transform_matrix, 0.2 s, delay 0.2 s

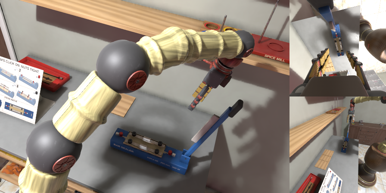R 605 -256 445, -2 26 -97, -100 8 4, 64. Base. Camera -122 -318 1081, 69 26 -68, 43 -90 9
matrix: -0.092 -0.996 -0.016 0.605 -0.962 0.085 0.259 -0.256 -0.256 0.039 -0.966 0.445; gripper: 0.064
base: 0.000 0.000 0.000

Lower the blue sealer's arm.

matrix: 0.070 -0.997 -0.022 0.614 -0.952 -0.074 0.298 -0.336 -0.298 0.000 -0.954 0.483
